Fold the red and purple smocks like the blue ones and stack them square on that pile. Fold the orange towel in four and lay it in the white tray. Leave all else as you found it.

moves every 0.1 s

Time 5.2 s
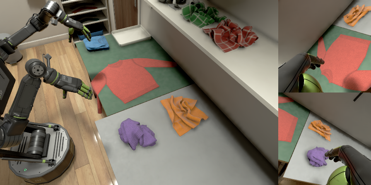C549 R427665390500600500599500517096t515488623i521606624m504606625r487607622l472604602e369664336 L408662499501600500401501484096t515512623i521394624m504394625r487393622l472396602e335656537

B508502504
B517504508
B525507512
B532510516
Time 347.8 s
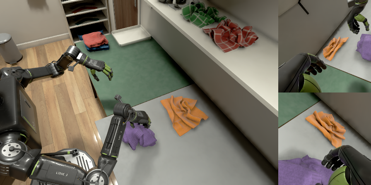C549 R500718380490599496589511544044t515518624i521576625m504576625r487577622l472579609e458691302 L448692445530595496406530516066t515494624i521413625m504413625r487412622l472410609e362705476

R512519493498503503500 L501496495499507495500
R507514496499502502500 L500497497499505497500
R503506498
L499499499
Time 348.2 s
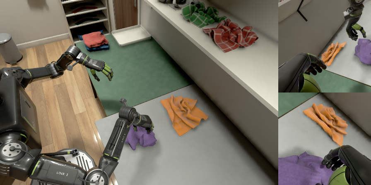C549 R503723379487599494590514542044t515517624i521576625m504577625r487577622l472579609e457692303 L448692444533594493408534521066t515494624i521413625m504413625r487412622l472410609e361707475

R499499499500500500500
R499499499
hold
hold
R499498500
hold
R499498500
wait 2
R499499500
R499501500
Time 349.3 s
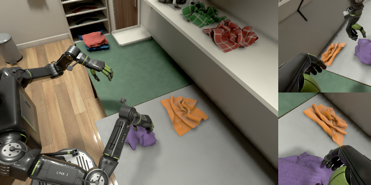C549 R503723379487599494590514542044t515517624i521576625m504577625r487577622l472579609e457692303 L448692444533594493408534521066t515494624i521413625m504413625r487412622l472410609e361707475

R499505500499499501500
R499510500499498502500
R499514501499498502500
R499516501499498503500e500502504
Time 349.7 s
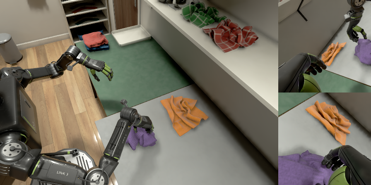C549 R503727379485599493588517544044t515517624i521576625m504577625r487577622l472579609e457694304 L448692444533594493408534521066t515494624i521413625m504413625r487412622l472410609e361707475

R499515501499498503500
R499512501499498502500
R499509500 L498498499
R499504499
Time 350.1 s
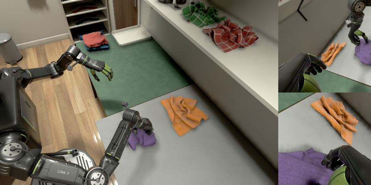C549 R502733380482598490586521546044t515517624i521576625m504577625r487577622l472579609e457695305 L448692443533594493408534521066t515494624i521413625m504413625r487412622l472410609e361707475

R499501499500500500500
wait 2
R499498500
Rt500501500i500499500m500499500r500499500
Rt500505500i500495500m500495500r500495500l500496500
hold
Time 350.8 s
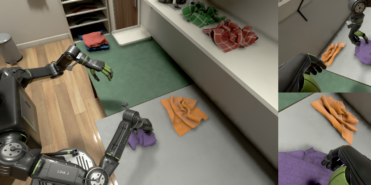C549 R502734380482598490586521546041t515519624i521575625m504575625r487575622l472578609e456695305 L448691443533594493408534521066t515494624i521413625m504413625r487412622l472410609e361707476

Ri500495500m500495500r500495500l500496500
Rt500503500i500495500m500495500r500495500l500496500
Rt500503500i500495500m500495500r500495500l500495500
Rt500503500i500495500m500495500r500495500l500495500
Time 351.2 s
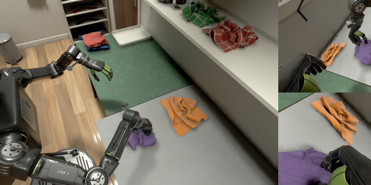C549 R502734380482598490586521546030t515523624i521568625m504568625r487569622l472572609e456695305 L448691443533594493408534521066t515494624i521413625m504413625r487412622l472410609e361707476

Rt500504500i500495500m500495500r500495500l500495500
Rt500504500i500495500m500495500r500495500l500495500
Rt500504500i500495500m500495500r500495500l500495500
Rt500504500i500495500m500495500r500495500l500495500
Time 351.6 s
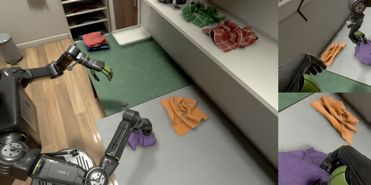C549 R502734380482598490586521546020t515527624i521562625m504562625r488562622l472566609e456695305 L448691443533594493408534521066t515494624i521413625m504413625r487412622l472410609e361707476

Rt500504500i500495500m500495500r500495500l500494500
Rt500504500i500495500m500495500r500495500l500494500
Rt500505500i500495500m500495500r500495500l500494500
Rt500505500i500495500m500495500r500495500l500494500
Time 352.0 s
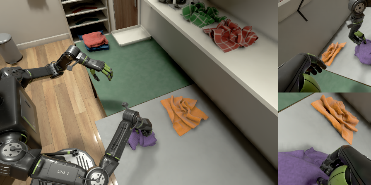C549 R502734380482598490586521546009t515532624i521556626m504556626r487556622l472559609e456695305 L448691443533594493408534521066t515494624i521413625m504413625r487412622l472410609e361707476

Rt500505500i500494500m500494500r500495500l500494500
Rt500505500i500494500m500494500r500495500l500494500
Rt500506499i500493498m500494499r500495500l501494500
Rt500508499m500495499r500495500
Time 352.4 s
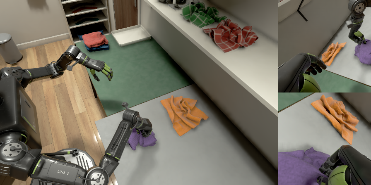C549 R502734380482598490586521546003t515533625i521551626m504551626r487550622l472551610e456695305 L448691443533594493408534521066t515494624i521413625m504413625r487412622l472410609e361707476

Rt500510497i499495498m501496498
Rt502520493i498490496m501494496
Rt503529489i498484494m501491495
Rt503530488i498483493m501490495
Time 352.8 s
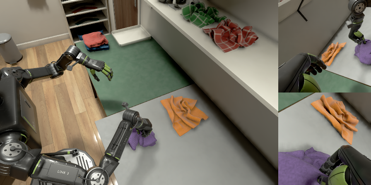C549 R502734380482598490586521546001t515535625i519552626m504551626r487546622l473549610e456695305 L448691443533594493408534521066t515494624i521413625m504413625r487412622l472410609e361707476

hold
hold
Rt502530487m500489494
hold
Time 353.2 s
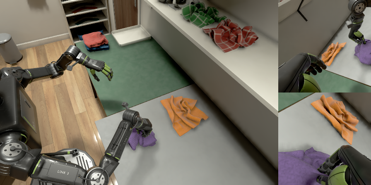C549 R502734380482598490586521546001t516535625i525550626m504551627r487546622l473549610e456695305 L448691443533594493408534521066t515494624i521413625m504413625r487412622l472410609e361707476

hold
hold
Rt502530487m503490495
R499496500500500499500 L499499500500501499500
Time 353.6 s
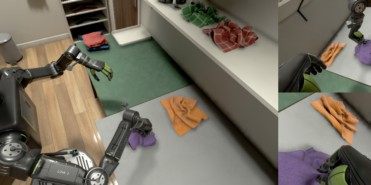C549 R502733380482598490587521546000t517535625i525550626m503550626r487546622l473549610e456695305 L448691443533594493408534521066t515494624i521413625m504413625r487412622l472410609e361707476

R498489501501500498500 L498499500500501498500
R496481503503500496500m501489495 L497500501499501497500
R494473505504500493500 L496500501499501496500
R493469505504500492500 L495500501499502495500
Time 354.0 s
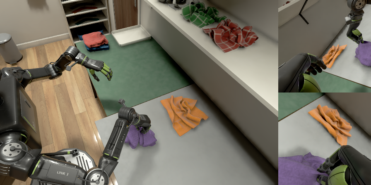C549 R501724382490599495588511546000t517536625i525550626m502549626r487546622l473549610e457694304 L447692444538592491411539522066t515494624i521413625m504413625r487412622l472410609e358708475

R494468506504500492500 L495501501499502494500
R494468507504500492500 L495501500498502494500
R494467507505500491500 L495501500498502494500
R493467508505499491500 L495501501498502494500
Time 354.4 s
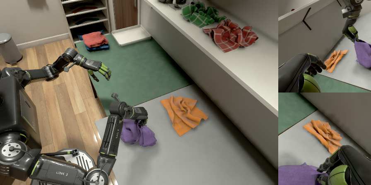C549 R499710385503600502588496547000t517536625i525550626m502549626r487546622l473549610e458691303 L446692444546588487415548524066t515494624i521413625m504413625r487412622l472410609e351712475

R493468508505499491500e503491500 L495501501498501494500
R493468509505499490500e503491500 L495501500498501494500
R494469508505499490500e503493501 L495501500498502494500
R493469508506499490500e502495503 L495501500498502493500
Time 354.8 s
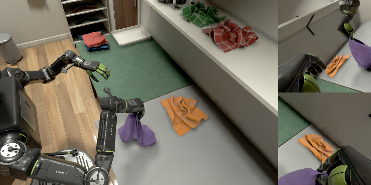C549 R497697389518598510586480547000t516536625i525550626m502548626r487546622l473549610e459687303 L444693445553583483421556524066t515494624i521413625m504413625r487412622l472410609e345715473

R493469508506499490500e502494503 L495502500498502493500
R493468508506499490500 L495502500498501494500
R493469508506499490500 L495502500498501494500
R494469508506499490500t502529488 L495501500498502493500
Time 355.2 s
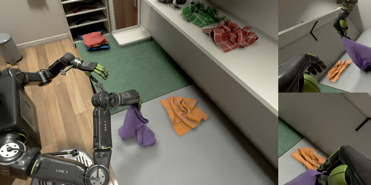C549 R495683394533593519581462546000t516537625i525550626m502548626r487546622l473549610e460684305 L442694445561576480428564524066t515494624i521413625m504413625r487412622l472410609e339719470

R494469507505499490500 L495501500498502493500
R494468507505499491500 L495501500498501494500
R495468507506499491500 L495502500498501494500
R496468506506499490500 L495502500497502494500
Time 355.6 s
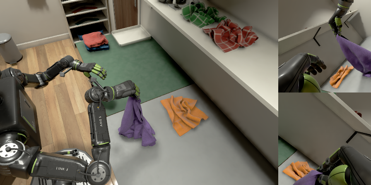C549 R493669397545585527573448543000t516537625i525550626m502549626r487546622l473549610e461681308 L441695445568569476435572524066t515494624i521413625m504413625r487412622l472410609e333722467

R496469506506498491500e502491505 L495502500497502494500
R496469507506498491500e502490505 L495501501498501494500
R497469506506499491500e502491506 L495502500498501494500
R497469506506499491500e502491506 L496502500498502494500
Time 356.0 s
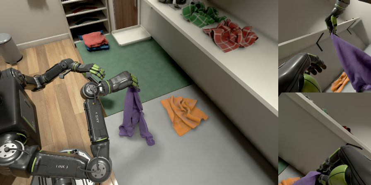C549 R493655401556575535564434539000t516537625i525550626m502549626r487546622l473549610e462677310 L439696445573562472442578523066t515494624i521413625m504413625r487412622l472410609e328725463

R497468506506499491500 L496502500498502494500
R498469506505499491500 L496501500498501495500
R498473505505499492500 L496501500498501495500
R498478503504499493500 L497501500498501496500
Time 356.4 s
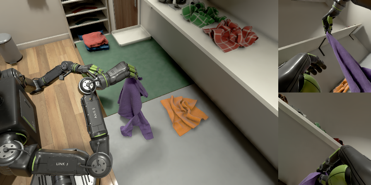C549 R492643404564565541555424535000t516537625i525550626m502549626r487546622l473549610e463674313 L438696446577555468449583521066t515494624i521413625m504413625r487412622l472410609e326728458

R499483502503499495500 L497501500498501497500
R499489501502499497500
hold
hold
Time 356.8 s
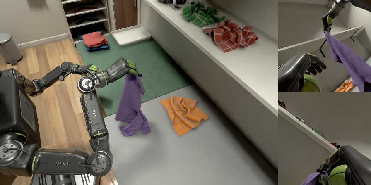C549 R492639405566562543552421534000t516537625i525550626m502549626r487546622l473549610e463673314 L437697446578553467451585520066t515494624i521413625m504413625r487412622l472410609e325729456

R499498499501500500500
hold
hold
R499497498 L499497499
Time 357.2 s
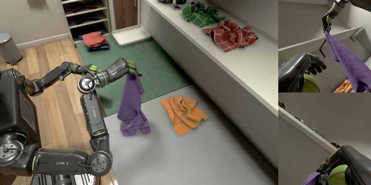C549 R492639405566562543552421533000t516537625i525550626m502549626r487546622l473549610e463673314 L437697446578553467451585520066t515494624i521413625m504413625r487412622l472410609e325729456

R499491498e500491498 L499491499e500492500
R499483499e500482498 L499483499e500483499
R499476499e500477500 L499476498e501478500
R499473499e500476502 L500473498e502477503
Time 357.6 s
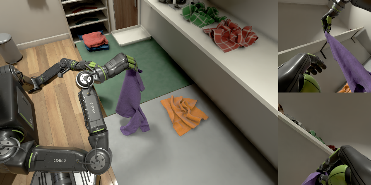C549 R492631405566562543552421533000t516537625i525550626m502549626r487546622l473549610e463666314 L437689446578553467451585521066t515494624i521413625m504413625r487412622l472410609e325723457

R499474499e500477501 L500474499e502478503
R499478498e500479500 L499478499e500479501
R499480498e500481500 L499480499e500480499
R499478498e500480500 L499479499e500480499
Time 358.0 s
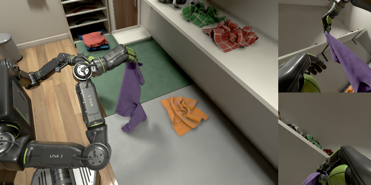C549 R492621405566562543552421533000t516537625i525550626m502549626r487546622l473549610e463656314 L437679446578553467451585521066t515494624i521413625m504413625r487412622l472410609e326713457

R499480499e500481500 L499480499e500481499
R499486499e500485498 L499486499e499483496
hold
hold
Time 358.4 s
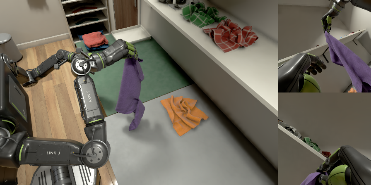C549 R492617405566562543552421533000t516537625i525550626m502549626r487546622l473549610e463650314 L437675446578553467451585521066t515494624i521413625m504413625r487412622l472410609e325706456

hold
hold
hold
hold
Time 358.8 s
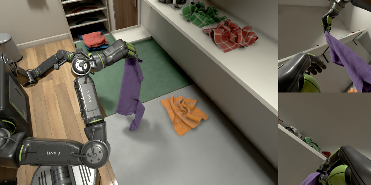C549 R492617405566562543552421533000t516537625i525550626m502549626r487546622l473549610e463650314 L437674446578553467451585520066t515494624i521413625m504413625r487412622l472410609e325707456

hold
hold
hold
hold
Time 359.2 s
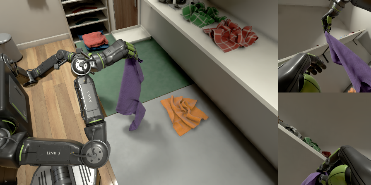C549 R492617405566562543552421533000t516537625i525550626m502549626r487546622l473549610e463650314 L437674446578553467451585520066t515494624i521413625m504413625r487412622l472410609e325707456

hold
hold
hold
hold
